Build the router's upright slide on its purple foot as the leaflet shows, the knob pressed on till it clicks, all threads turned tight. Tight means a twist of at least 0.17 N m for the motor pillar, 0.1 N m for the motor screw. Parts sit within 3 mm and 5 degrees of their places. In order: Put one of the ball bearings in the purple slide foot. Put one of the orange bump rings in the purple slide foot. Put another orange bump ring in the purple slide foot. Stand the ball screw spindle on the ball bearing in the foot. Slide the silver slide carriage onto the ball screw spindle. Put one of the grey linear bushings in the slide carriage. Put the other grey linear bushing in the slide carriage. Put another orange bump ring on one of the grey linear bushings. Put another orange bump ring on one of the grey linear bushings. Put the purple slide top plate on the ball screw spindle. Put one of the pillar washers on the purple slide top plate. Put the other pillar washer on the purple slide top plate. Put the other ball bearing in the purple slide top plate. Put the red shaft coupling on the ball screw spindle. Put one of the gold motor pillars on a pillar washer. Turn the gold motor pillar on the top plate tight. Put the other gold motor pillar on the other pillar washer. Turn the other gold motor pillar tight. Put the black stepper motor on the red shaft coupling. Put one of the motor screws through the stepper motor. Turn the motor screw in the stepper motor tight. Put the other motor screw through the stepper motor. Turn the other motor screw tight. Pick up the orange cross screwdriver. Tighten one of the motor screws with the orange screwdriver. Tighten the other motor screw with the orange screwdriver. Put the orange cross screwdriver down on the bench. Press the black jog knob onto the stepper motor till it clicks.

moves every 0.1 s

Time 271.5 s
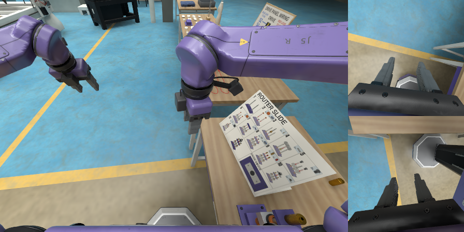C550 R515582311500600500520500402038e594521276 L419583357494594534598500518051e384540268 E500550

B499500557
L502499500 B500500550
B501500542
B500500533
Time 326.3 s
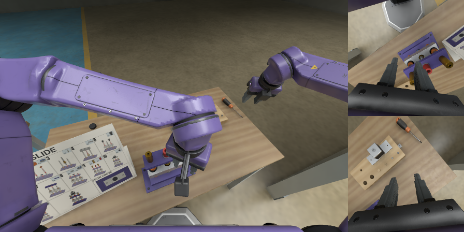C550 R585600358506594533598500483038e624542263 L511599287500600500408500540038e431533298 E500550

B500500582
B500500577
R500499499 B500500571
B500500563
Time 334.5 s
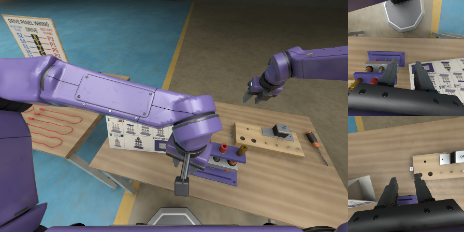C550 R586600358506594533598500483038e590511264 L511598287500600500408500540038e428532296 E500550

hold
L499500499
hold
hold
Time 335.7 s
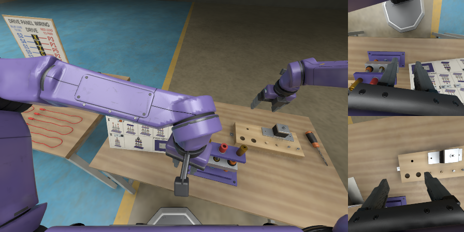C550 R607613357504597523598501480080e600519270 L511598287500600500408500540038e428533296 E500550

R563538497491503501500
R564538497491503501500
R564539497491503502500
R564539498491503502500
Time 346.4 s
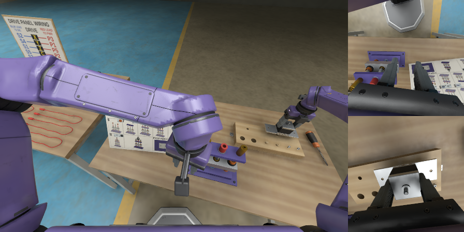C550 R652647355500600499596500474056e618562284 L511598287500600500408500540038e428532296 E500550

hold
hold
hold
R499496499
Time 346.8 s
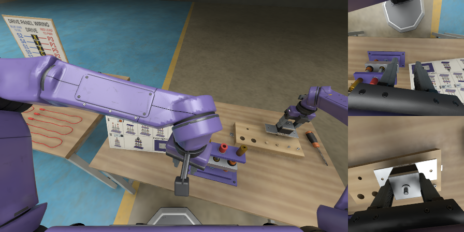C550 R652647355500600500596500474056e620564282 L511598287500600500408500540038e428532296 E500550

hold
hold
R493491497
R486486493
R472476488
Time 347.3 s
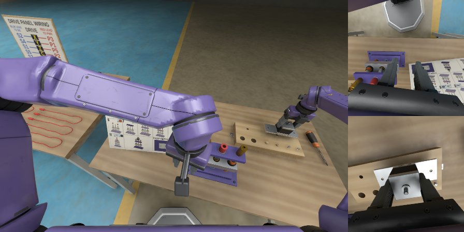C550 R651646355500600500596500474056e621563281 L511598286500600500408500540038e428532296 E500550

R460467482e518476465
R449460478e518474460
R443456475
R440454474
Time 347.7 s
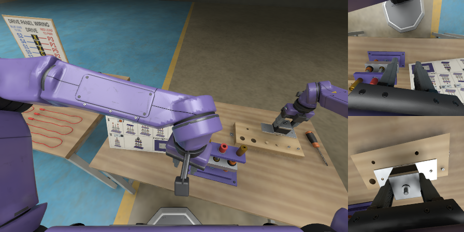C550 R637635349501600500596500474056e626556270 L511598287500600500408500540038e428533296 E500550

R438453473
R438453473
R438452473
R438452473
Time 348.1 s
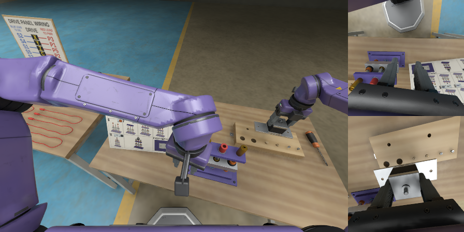C550 R619622341500600500596500474056e629551260 L511598287500600500408500540038e428533296 E500550

R438453472
R439453472500499500500e502495485
R439453472e503502490
R439453472e504507495
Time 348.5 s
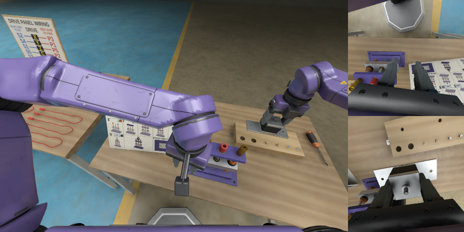C550 R601609333500600500597500474056e630549255 L511598287500600500408500540038e428532296 E500550

R439453473e502506502
R439453473e498499507
R439453473e494491510
R439453472e490482510
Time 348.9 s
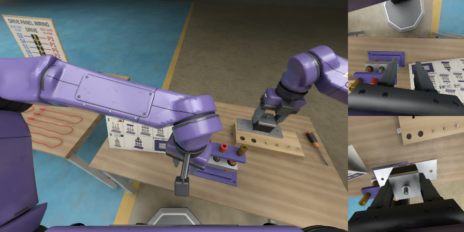C550 R583596326500600500597500474056e630550256 L511598287500600500408500540038e428532296 E500550

R439454472e486475511
R439454472e482469511
R439455472e479466512
R441457473e477466512
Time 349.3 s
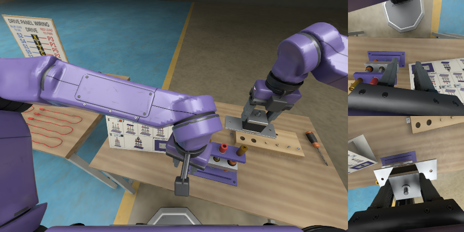C550 R565583318500600501597500474056e626542259 L511598287500600500408500540038e428533296 E500550

R445462475e477469511
R456472480e480476509
R467482485e485483507
R480490490
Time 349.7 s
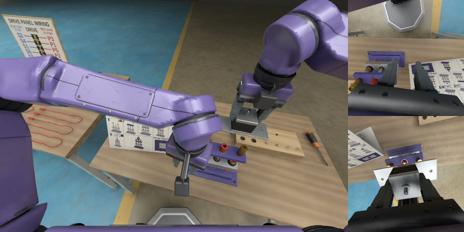C550 R553575312500600501597500474056e620534262 L511598287500600500408500540038e429532296 E500550

hold
hold
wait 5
R500498500
hold
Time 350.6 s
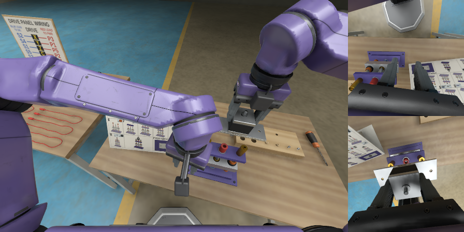C550 R551575311500600500597500474056e618533263 L511598287500600500408500540038e428532296 E500550

hold
hold
hold
R500504499500499500500
R500512500499499500500
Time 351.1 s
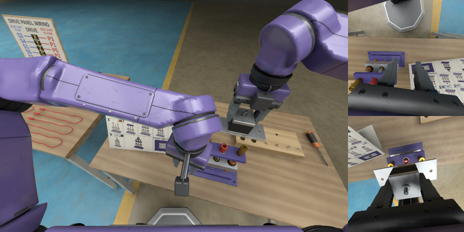C550 R551576311500600500597500475056e618533263 L511598287500600500408500540038e428532296 E500550

R500526500
R500536500499499500500
R500543500
R500543499
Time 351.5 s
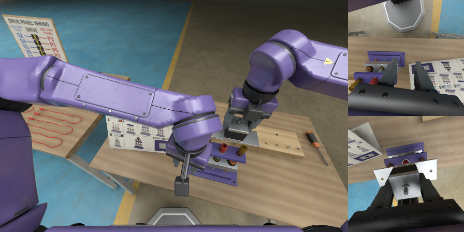C550 R551587312500600499597500476056e620536265 L511598287500600500408500540038e428532296 E500550

R499536499
R499527498
R499518499
R499512499
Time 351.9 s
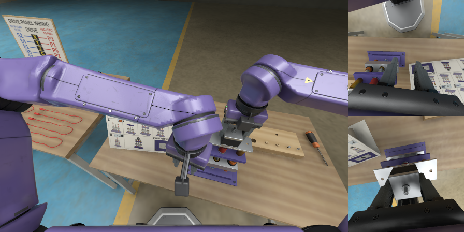C550 R551597312500600499597500476056e621540267 L511598287500600500408500540038e428532296 E500550

R500509499
R500507499
R500506499
R499505499
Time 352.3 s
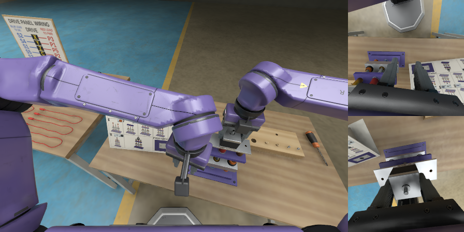C550 R551600312500600499597500476056e622541267 L511598287500600500408500540038e428532296 E500550

R499503499
hold
hold
hold
R500500499500500500515 L495499503500494500500
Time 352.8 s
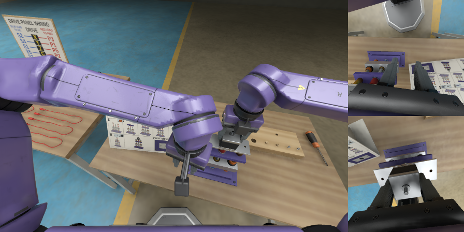C550 R551601312500600499597500476056e622541267 L511598287500600500408500540038e428533296 E500550

R500499499 L489498507499488499500
R500493499 L483497511498481499500
R500484500500498500500 L480496514498477499500
R502469501500493500500 L478496516497474499500
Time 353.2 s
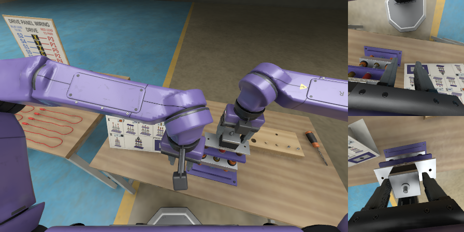C550 R551599312500600499597500476071e622541267 L507598289501600498403501526038e424533296 E500550

R505457503500487500460 L478496517497473499500
R515456505500481500460 L478496517497473498500
R525464509500478500460 L478496516498473498500
R538483514500475500483 L477495517498473499500
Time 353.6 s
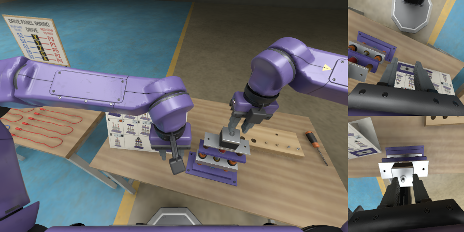C550 R554587313500600500600500492031e622538264 L501597294504600496400504498038e415535294 E500550

R549502519500475500500 L478496517498473499500
R557518522500475500500 L478496517497473499500
R561529524500475499500 L478496517497473499500
R563534524500475499500 L478496517497473499500
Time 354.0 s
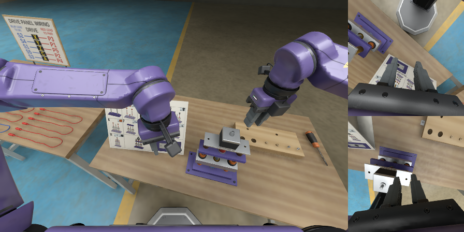C550 R569589319499600500598501517024e627544259 L494595299506600495405504470038e408537291 E500550

R564537524500475499500 L478496517498473499500
R564538524500475499500 L478495517498473499500
R564538524500475499500 L478496517498474499500
R565538524500476499500 L478496517498474499500
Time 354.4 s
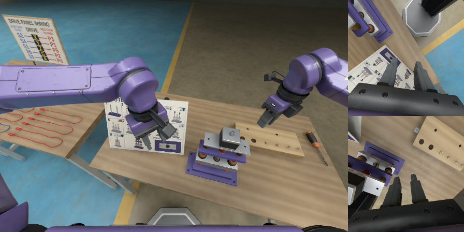C550 R586598325499600500592501539024e632553255 L489594304509599494415505448038e401539287 E500550

R565538524500476499500 L477496517498473499500
R565539523501476499500 L477496517498473499500
R565540521501475499500 L477496517497473499500
R565542517501475499500 L478495518497473498500
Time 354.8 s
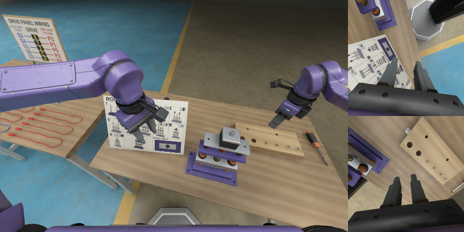C550 R607611333499600500578501563024e634558254 L481593310512599495435504424038e396541284 E500550

R565544512500475499500 L478495518498473498500
R565545507500475499500 L478496518498473498500
R564546502500475499500 L477496517499473499500
R564547498501475499500 L477496518499473499500
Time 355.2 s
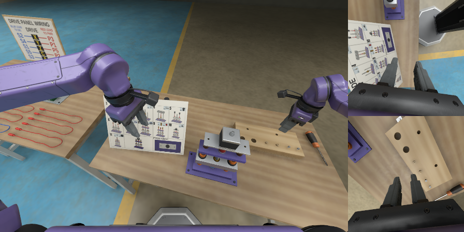C550 R626624336499600499559501581024e634562253 L474592315516599496459503409038e391543280 E500550

R563548495501475499500 L477496518499473499500
R563549494501476499500 L478496518499473498500
R563548494500476499500 L478496518500473498500
R562548494500476499500 L477496519500473498500
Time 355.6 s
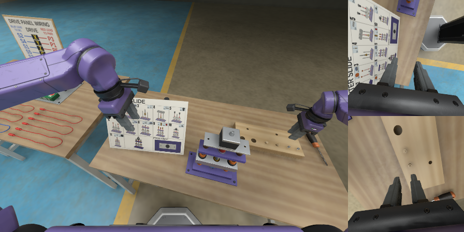C550 R642636335499600500539500592024e635565254 L468591320517598499482502402038e387545277 E500550

R561547494500476499500 L477496519500474498500
R556545494501478499500 L477496519500474498500
R550542495501480499500 L477495519501473498500
R538536496501485499500 L477496519501473498500
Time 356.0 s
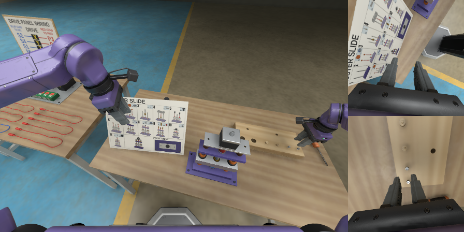C550 R661651333499600500514501599024e633567260 L461589326519598505513503401038e384547273 E500550

R526529497501490499500 L477496518501473498500
R515519498 L476496519502473498500
L476495519502473498500
L476495519502473498500
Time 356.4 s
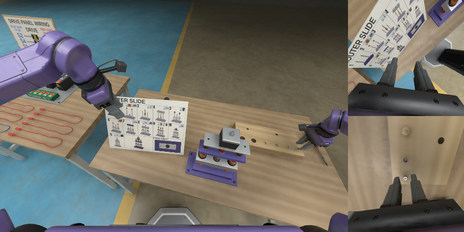C550 R668658333500600500505500600024e632569265 L454588332519597512540503409038e381548270 E500550

L477496518502473498500
L477496519502473499500
L476496519502473499500
L476495519503473499500
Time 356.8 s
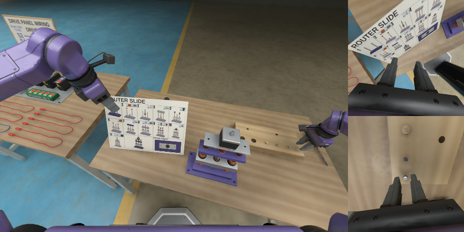C550 R668659333500600500505500600024e632569265 L447587338516597519564504424038e380549269 E500550

L476495519503473498500
L476496518503473498500
L475496519502473498500
L475496518502473498500
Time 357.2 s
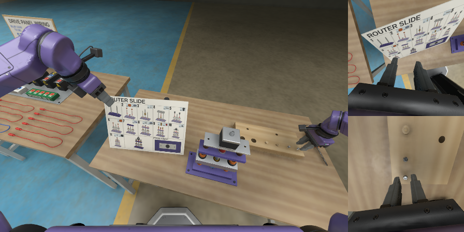C550 R668659333500600500505500600024e632569265 L440585343512596525583504445038e379550267 E500550

L475496519502473498500
L476496518502474498500
R500500500 L476496518502474498500
L475496518502473499500
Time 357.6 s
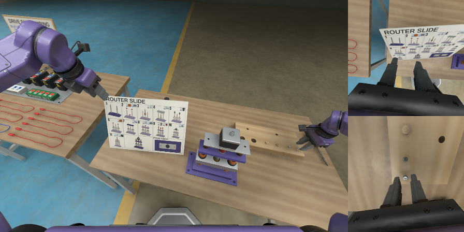C550 R668659333500600500505500600024e632569265 L433584349507595530595503469038e379550267 E500550

L475496518502473499500
L475496518503473499500
L476495517503474498500
L477495516503475498500
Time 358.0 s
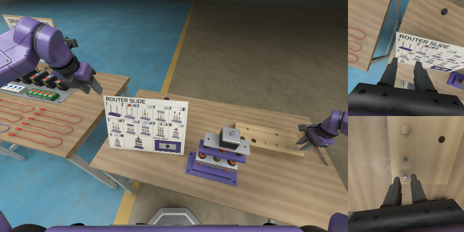C550 R668659333500600500505500600024e632569265 L425583354500595533600501497038e380549268 E500550

L480496514502478498500
L486498510501484499500
hold
hold
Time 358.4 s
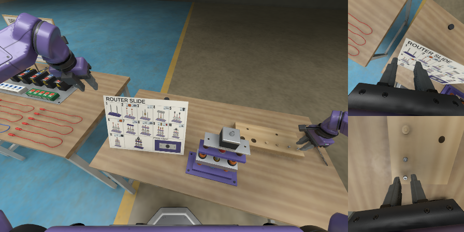C550 R668659333500600500505500600024e632569265 L420582358495594534599500516038e381548269 E500550

hold
hold
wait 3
R501500501
hold
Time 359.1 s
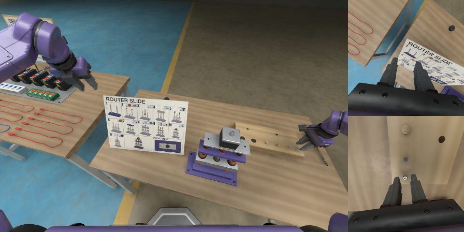C550 R668659333500600500505500600024e632570265 L420582358494594534598500517038e381548269 E500550

hold
R500500500
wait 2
R500505498
R500510497
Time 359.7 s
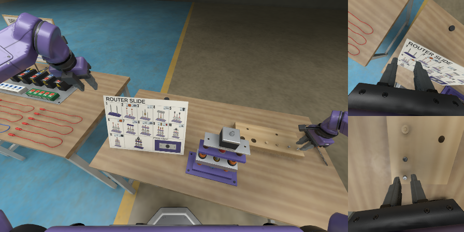C550 R669659333500600500505500600024e631570266 L420582358494594534598500517038e381548269 E500550

R500514497
R500515498
R500511499
hold
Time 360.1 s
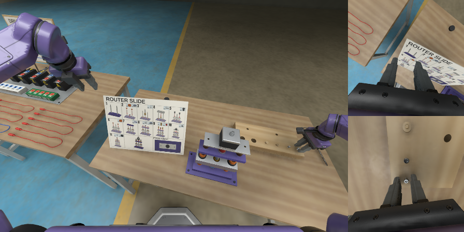C550 R669663332500600500505500600024e631571266 L420582358494594534598500517038e381548269 E500550

hold
R499501500499500500476
hold
hold
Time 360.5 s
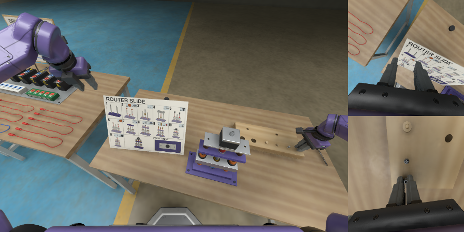C550 R669664332500600500505500600009e631571267 L420582358494594534598500517038e381548269 E500550

R500500500
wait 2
R500493500
R500484500500499500500
R498469500501497500500
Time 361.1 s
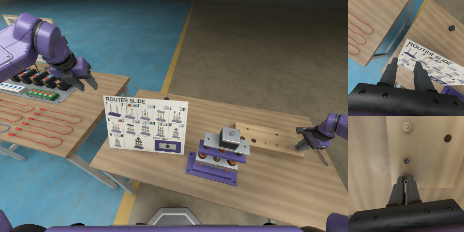C550 R668662332500600499505501600009e631571267 L420582358494594534598500517038e381548269 E500550

R495456500500494500500
R487445502500491500500
R477439503500489500500
R464440505499488500500
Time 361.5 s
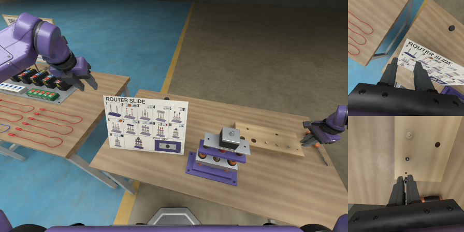C550 R666648333500600500498500600009e633566260 L420582358494594534598500517038e381548269 E500550

R452445506499487501500 L499500500
R443452506499487501500
R437458507499487501500
R433462507500487500500
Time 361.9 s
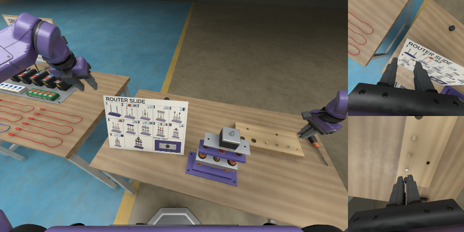C550 R651633335500600500485500599009e635564253 L420582358494594534598500517038e381548269 E500550

R432463508500487500500
R431464508500487500500
R431464508499487500500
R431465506499487501500
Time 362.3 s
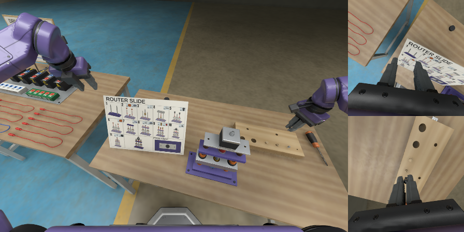C550 R633623337500600500473500596009e634560253 L420582358494594534598500517038e381548269 E500550

R431465504499487501500
R430466500500487501500
R430467495500487501500
R430468490500487501500
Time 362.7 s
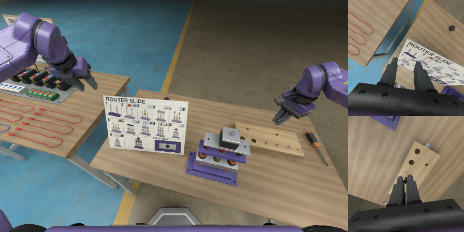C550 R610612338500600500459500591009e631553257 L420582358494594534598500517038e381548269 E500550

R430469485500488501500
R431470481500488500500
R431471479500487500500
R431471477499487501500
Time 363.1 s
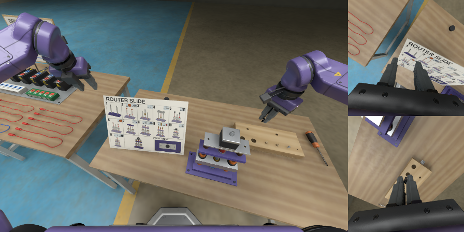C550 R590603334501600501448500585009e628547259 L420582358494594534598500517038e381548269 E500550

R432472477499487501500
R431472476499487501500
R432472476499487501500
R431472476500487501500
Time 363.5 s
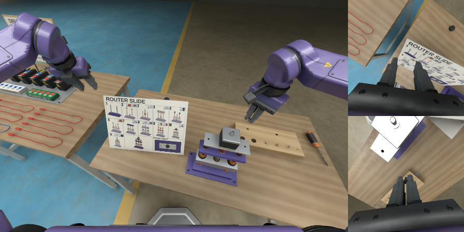C550 R572595328501600500438500579009e623539262 L420582358494594534598500517038e381548269 E500550

R431472476500487501500
R431476477500487501500
R432482477499487501500
R440497479499486501500
